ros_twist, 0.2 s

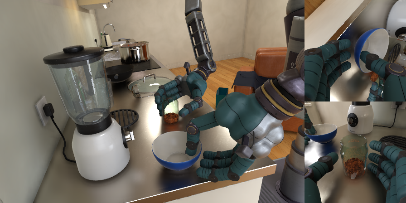R 714 -70 60, 76 59 -25, 61 -79 -1, 87, tips 0 -64 232, 37 51 235, 0 51 235, -37 51 235. L 715 229 51, 49 -40 -78, 61 -49 63, 24, tips 0 27 232, 37 -24 234, 0 -25 234, -37 -25 234. Camera 895 625 434, -14 -90 -42, -97 20 -11

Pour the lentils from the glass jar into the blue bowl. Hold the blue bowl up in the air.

right_twist: {linear: {x: 0.006, y: 0.004, z: 0.001}, angular: {x: 0.00, y: 0.00, z: 0.00}}
right_gripper: {position: 0.066}
right_thumb: {thumb_x: 0.000, thumb_y: 0.034, thumb_z: 0.000}
right_index: {index_x: 0.000, index_y: -0.036, index_z: 0.000}
right_middle: {middle_x: 0.000, middle_y: -0.036, middle_z: 0.000}
right_ring: {ring_x: 0.000, ring_y: -0.036, ring_z: 0.000}
left_twist: {linear: {x: 0.000, y: 0.000, z: 0.000}, angular: {x: 0.00, y: 0.00, z: 0.00}}
left_gripper: {position: 0.017}
left_thumb: {thumb_x: 0.000, thumb_y: -0.009, thumb_z: 0.000}
left_index: {index_x: 0.000, index_y: 0.021, index_z: 0.000}
left_middle: {middle_x: 0.000, middle_y: 0.012, middle_z: 0.000}
left_ring: {ring_x: 0.000, ring_y: 0.012, ring_z: 0.000}
